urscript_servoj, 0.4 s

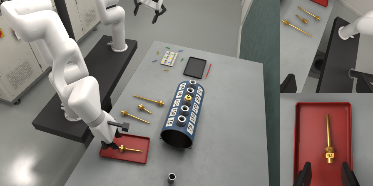R joints -37 -25 7 164 40 28 -71, 370 -488 72, 40 5 -92, 13 -99 0, 48. L joints 34 -19 -6 111 35 83 -42, 345 24 372, -21 -56 -80, -88 -24 41, 89. Camera 594 -856 818, -20 65 -73, 95 30 0
servoj([-0.6481, -0.4388, 0.1217, 2.8585, 0.6909, 0.4820, -1.2413]) # right
rq_move(118) # right
servoj([0.5962, -0.3237, -0.0977, 1.9327, 0.6097, 1.4565, -0.7401]) # left
rq_move(0) # left

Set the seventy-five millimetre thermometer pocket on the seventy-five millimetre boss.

servoj([-0.5534, -0.2496, 0.0656, 2.8080, 0.8270, 0.3602, -1.4190]) # right
servoj([0.5961, -0.3247, -0.0977, 1.9334, 0.6097, 1.4567, -0.7403]) # left
